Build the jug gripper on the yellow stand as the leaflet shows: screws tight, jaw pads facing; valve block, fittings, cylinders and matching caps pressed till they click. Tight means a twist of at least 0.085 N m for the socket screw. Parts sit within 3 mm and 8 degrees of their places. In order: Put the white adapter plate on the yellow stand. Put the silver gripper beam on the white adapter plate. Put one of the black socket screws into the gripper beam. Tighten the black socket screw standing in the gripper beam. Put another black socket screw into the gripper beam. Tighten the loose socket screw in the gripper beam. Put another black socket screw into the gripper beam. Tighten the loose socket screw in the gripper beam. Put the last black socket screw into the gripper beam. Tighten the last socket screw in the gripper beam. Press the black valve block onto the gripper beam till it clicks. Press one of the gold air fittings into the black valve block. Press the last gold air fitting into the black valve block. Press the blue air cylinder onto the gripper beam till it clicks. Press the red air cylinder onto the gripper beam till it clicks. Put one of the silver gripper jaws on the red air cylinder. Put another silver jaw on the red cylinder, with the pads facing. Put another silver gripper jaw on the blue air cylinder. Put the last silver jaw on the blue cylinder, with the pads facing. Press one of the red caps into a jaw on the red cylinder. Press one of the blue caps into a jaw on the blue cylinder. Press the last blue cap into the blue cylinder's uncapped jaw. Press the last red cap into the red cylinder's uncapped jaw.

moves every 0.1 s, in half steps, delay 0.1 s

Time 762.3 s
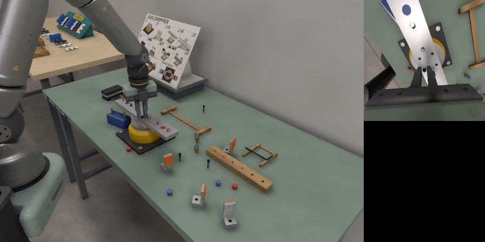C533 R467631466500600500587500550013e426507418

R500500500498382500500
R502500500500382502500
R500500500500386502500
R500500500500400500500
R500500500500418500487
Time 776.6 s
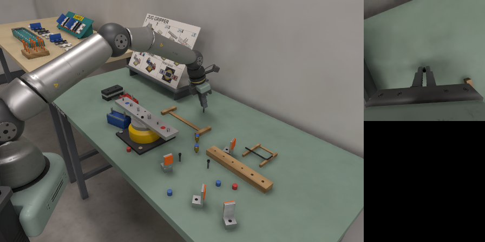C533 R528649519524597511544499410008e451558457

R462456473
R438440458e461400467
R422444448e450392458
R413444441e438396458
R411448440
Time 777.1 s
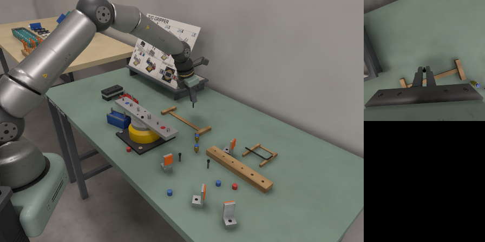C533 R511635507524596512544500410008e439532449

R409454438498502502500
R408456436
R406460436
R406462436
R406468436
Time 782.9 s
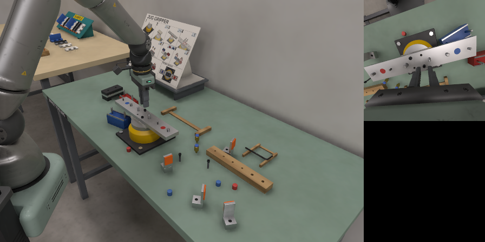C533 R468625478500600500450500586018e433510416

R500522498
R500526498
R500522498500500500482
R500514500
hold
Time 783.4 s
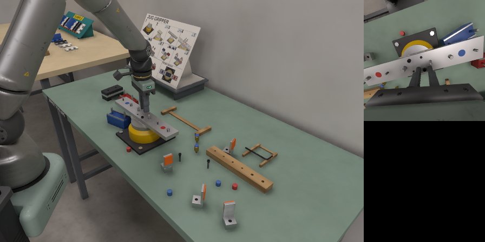C533 R468631478500600500450500586009e436512418

hold
R500502500500508500500
R500502500500550500500
R500502500500594500500
R500502500500614500500
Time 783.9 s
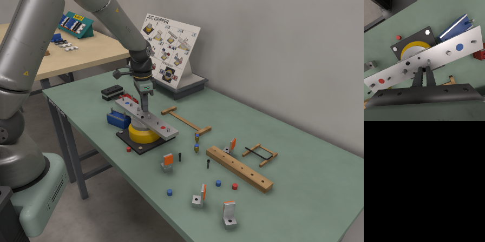C533 R468631478500600500484500599008e433511420

R500502500500618500500
R500502500500618500500
R500502500500618500500
R500502500500618500500
R500502500500618500500
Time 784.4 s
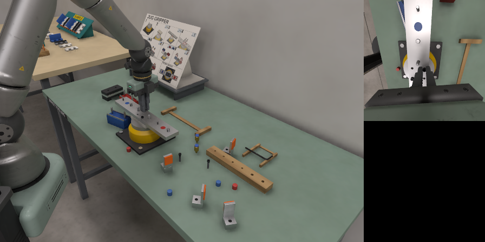C533 R468631478500600500582500557008e427510426

R500502498500618500500
R500502498500618500500
R500502498498618500500
R500502498498618500500
R500502498500618500500
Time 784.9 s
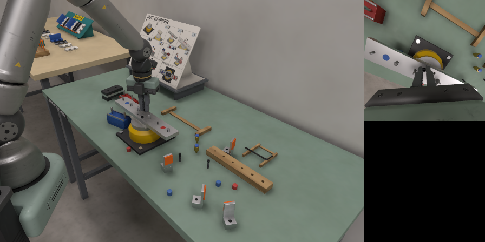C533 R468631478500600500592500461008e422510430

R500502498500618500500
R498502498500616500500
R498502500500616500500
R498502500500618502500
R498502498500618502500
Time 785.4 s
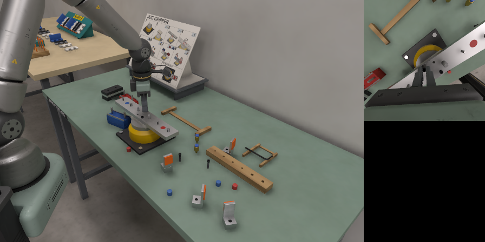C533 R468631478500600500505500400008e415511436

R498502498500616500500
R498502500498616500500
R498502500498618500500
R498502500500618500500e479510523
R500502500500618500500
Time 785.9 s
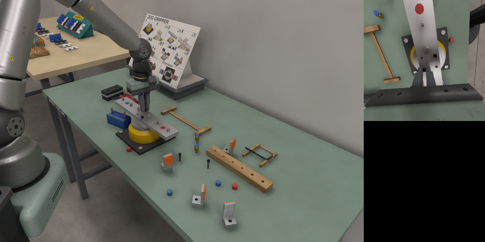C533 R468631478500600500407500463008e407514445

R500502500500614500500
R500502500500600500500
R500502500500582500510
R500500500500548500505
hold
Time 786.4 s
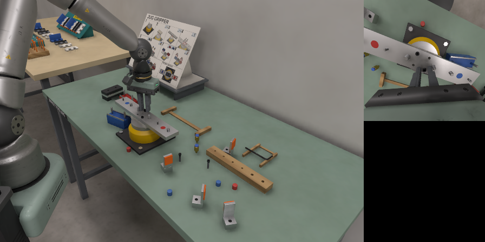C533 R468631478500600500409500541018e402516450

hold
R500500500500492500500
R500502500500450500500
R500502500500406500500
R500500500500386500500
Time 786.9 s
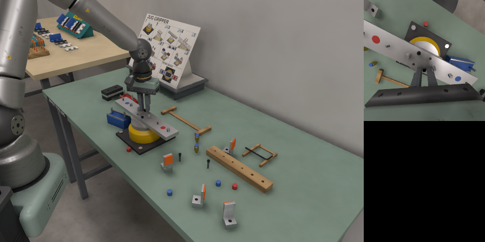C533 R468631477500600500400500508013e405515448

R500498500500382500500
R500500500500382500500
R500500500500384500500
R500500500500384500500
R500500500500384500500
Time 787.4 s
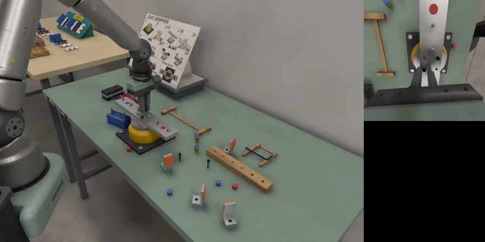C533 R468631478500600500440500420013e410512442

R500502500500384500500
R500502500500382502500
R500500500500382502500
R500500500500384500500
R500500500500384500500
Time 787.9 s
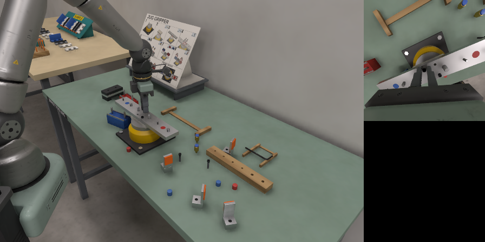C533 R468631478500600500546500411013e417511435

R500500500500384500500
R500500500500384500500
R498500500500382500500
R500500500500382500500
R500502500500382500500
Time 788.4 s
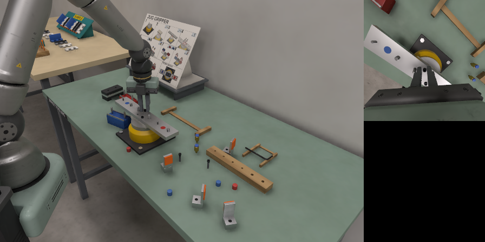C533 R468631478500600500599500514013e424510428

R500502500500384500500
R500500500500384500500
R500500498500384500500
R500502500500384500500
R500502500500382500500
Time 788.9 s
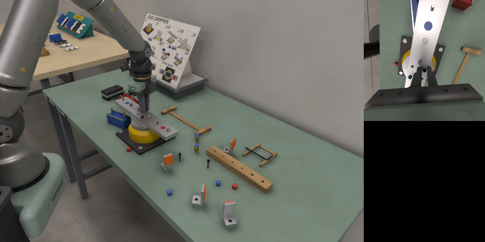C533 R468632478500600500530500595013e431511423

R500500500500384500500
R500500500500398500500
R500500500500418500487
R500500500500454500500
R500500500500486500500
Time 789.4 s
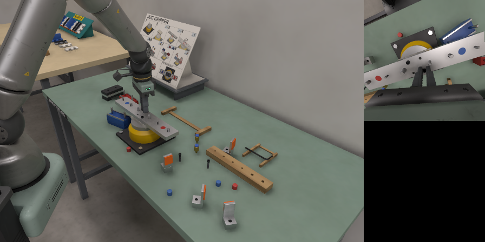C533 R468632478500600500450500587009e436512418

hold
hold
hold
R500500500500550500500
R500500500500600500500
R500500500500616500500
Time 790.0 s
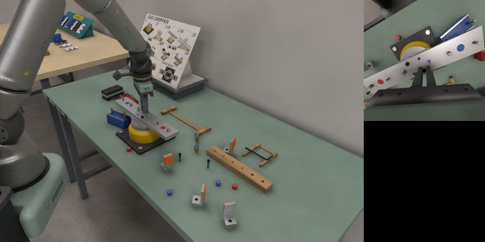C533 R468632478500600500485500599009e433512420

R500500500500616500500
R500500500500616500500
R500500500500618500500
R500500498500618500500
R500500498500616500500
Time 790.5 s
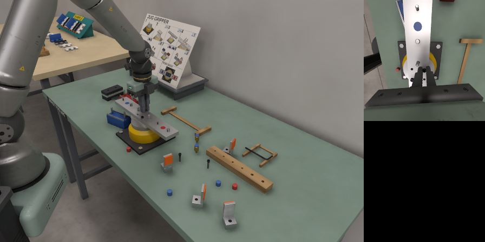C533 R468632478500600500582500557009e427511426

R500500498500616500500
R500500498498618500500
R500500498498618502500
R500500498500616500500
R500500498500616500500
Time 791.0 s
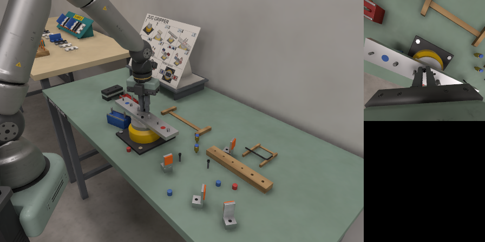C533 R468632478500600500587500451009e420511432

R498500498500618500500e484502516
R498500498500618500500
R498498498500616500500
R498498498498616502500
R498498498500616502500
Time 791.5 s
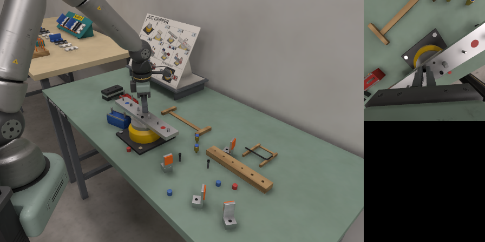C533 R468632478500600500505500400009e416511436

R498498500500616500500
R498498500500618500500
R498498500500618500500
R498498500500616500500
R498498500500616500500
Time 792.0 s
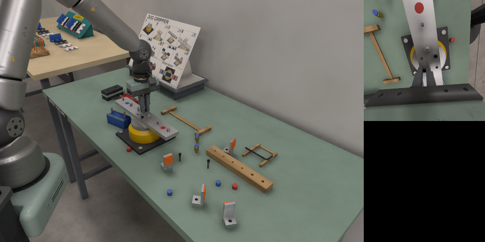C533 R468632478500600500412500453009e409513443

R500498500500614500500
R500498500500602500500
R500498500500582500510
R500498500500548500504
hold
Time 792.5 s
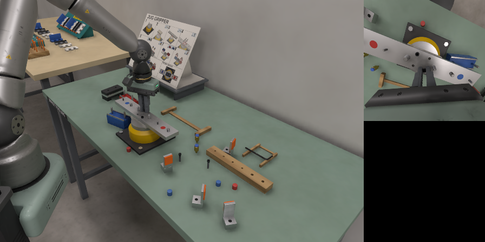C533 R468632478500600500409500541016e402517451

hold
R500502500498490500500
R500500500500450500500
R500500500500406500500
R500500498500386500500
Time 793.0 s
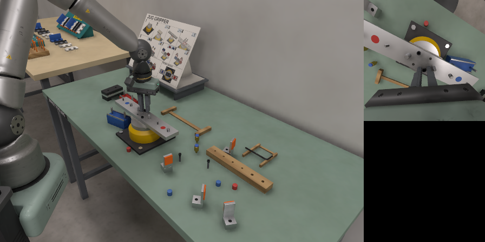C533 R468631477500600500400500508013e404515448

R500500500500384500500
R500500500500382500500
R500500500500382500500
R500500500500384500500
R500500500500384502500
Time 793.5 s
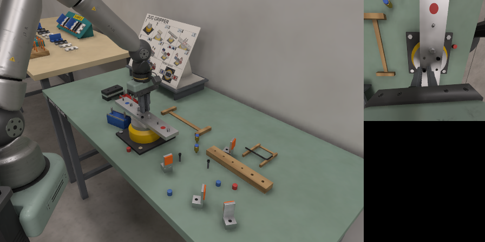C533 R468632478500600500440500420013e410513442

R500500500500382502500
R500500500500382500500
R500498500500384500500
R500498500500384500500
R500500500500384500500
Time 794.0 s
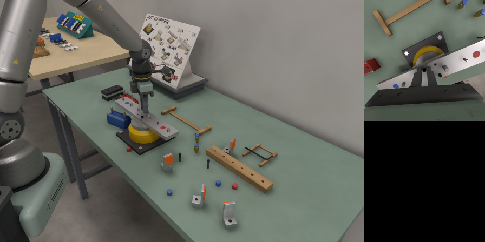C533 R468631478500600500556500417013e418511434

R498500500500384500500
R500500500500382500500
R500500500500382500500
R500500500500382500500
R500500500500384500500
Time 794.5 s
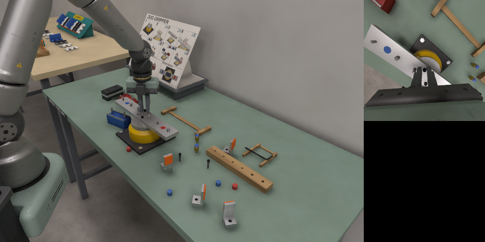C533 R468631478500600500599500514013e424510428

R500502500500384500500
R500502500500382500500
R500500500500382500500
R500500500500384500500
R500500500500384500500
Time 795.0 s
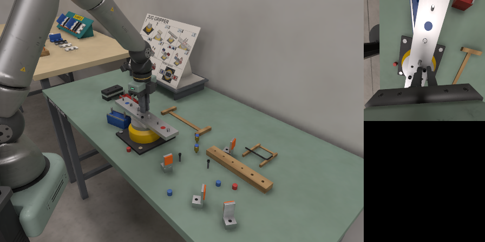C533 R468632478500600500530500595013e431511423

R500500500500386500500
R500500498500398500500
R500500500500418500487
R500500500500452500500
hold
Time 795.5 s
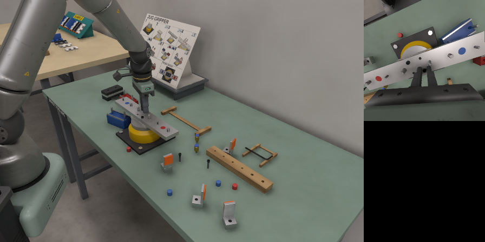C533 R468632478500600500450500587009e436512418

hold
hold
hold
R500500500500550500500
R500500500500600500500
R500500500500616500500
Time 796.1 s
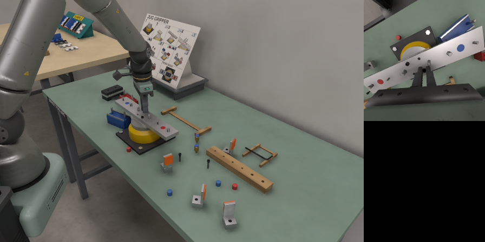C533 R468632478500600500485500599009e433512420

R500500500500616500500
R500500500500616500500
R500500500500618500500
R500500498500618500500
R500500498500616500500
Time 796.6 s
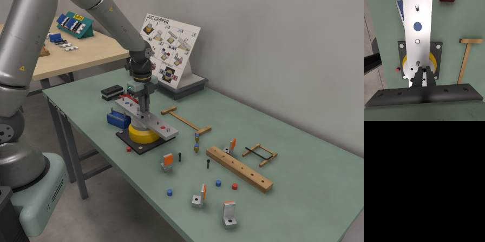C533 R468632478500600500582500557009e427511426

R500500498498616500500
R500500498498618500500
R500500498500618500500
R500500498500616500500
R500500498498616500500e484502516
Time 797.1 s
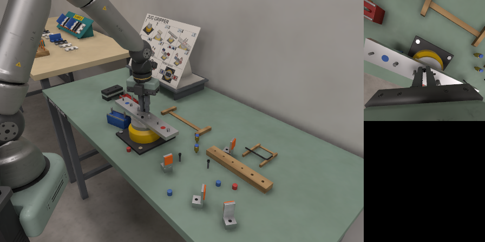C533 R468632478500600500592500460009e422510431

R498500498498616500500
R498498498500618500500
R498498498500618500500
R498498498500616500500
R498498498500616500500
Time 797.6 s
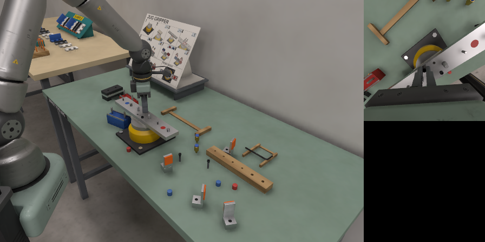C533 R468632478500600500493500400009e415511438

R498498500500618500500
R498498500500618502500
R498498500500616500500
R498498500500616500500
R498498500500616500500
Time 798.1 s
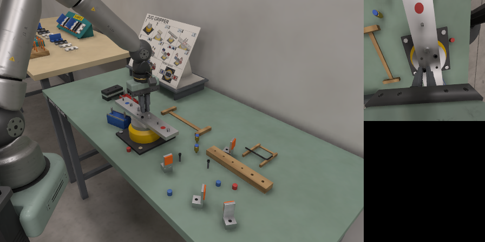C533 R468632477500600500407500463009e408514445

R498498500500614500500
R500498500500602500500
R500498500500582500510
R500498500500548500504
hold
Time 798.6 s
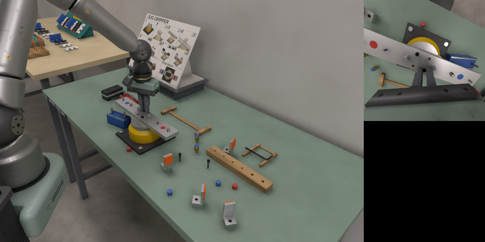C533 R468632478500600500409500541014e402517451

hold
R500500500500490500500
R500500500500450500500
R500500500500406500500
R500500500500386500500
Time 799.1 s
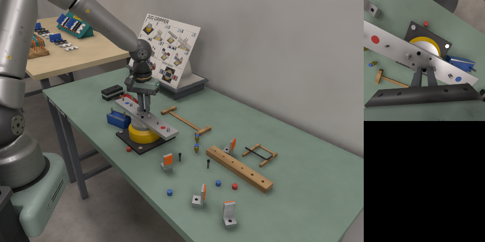C533 R468631478500600500400500508013e405515448

R500500500500382500500
R500500500500382500500
R500500500500384500500
R500500500500384500500
R500500500500382500500
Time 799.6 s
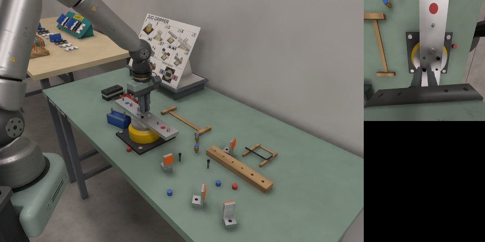C533 R468632478500600500449500414013e412512441

R500500500500382500500
R500500500500384500500
R500500500500384502500
R500500500500384502500
R500500500500382500500
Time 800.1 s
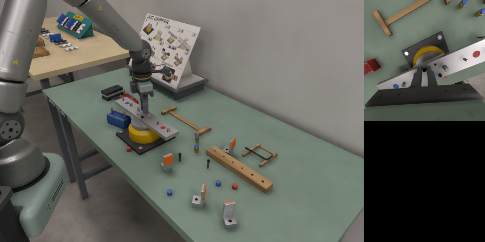C533 R468632478500600500556500417013e419511434

R500500500500382500500
R500500500500382500500
R500500500500384500500
R500500498500384500500
R500500500500384500500
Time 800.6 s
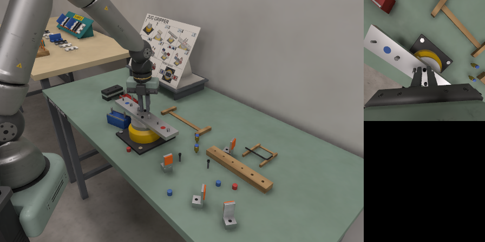C533 R468632478500600500599500514013e424510428

R500500500500384500500
R500500500500382500500
R500500500500382500500
R500500500500384500500
R500500500500384500500
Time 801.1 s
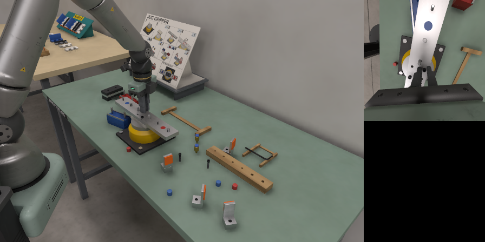C533 R468632478500600500530500595013e431511423

R500500500500386500500
R500500500500398500500
R500500500500418502487
R500500500500454502500
R500500500500484500500
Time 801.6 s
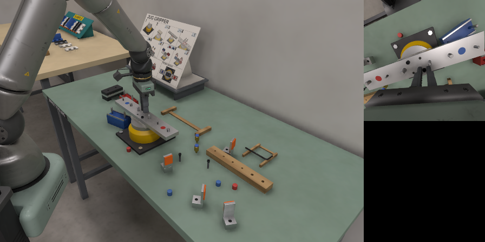C533 R468631478500600500451500587008e436513418

hold
hold
hold
R500500500500550500500
R500500500500600500500
R500500500500616500500
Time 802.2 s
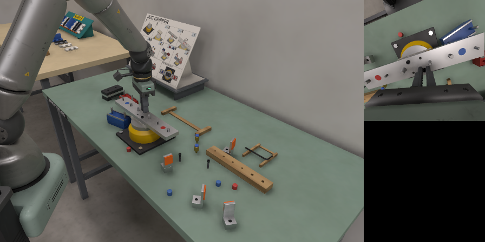C533 R468631478500600500474500596008e434512420

R500500500500616500500
R500500500500618500500
R500500500500618498500
R500500498498616498500
R500500498498616500500
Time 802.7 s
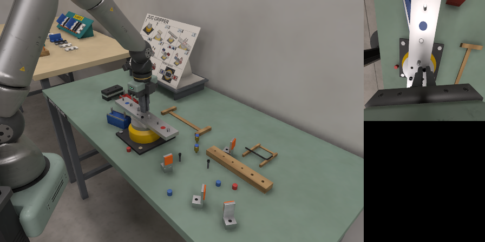C533 R468632478500600500568500574008e428511425

R500500498500618500500
R500500498500618500500
R500500498500616500500
R500500498500616500500
R500500498500618500500
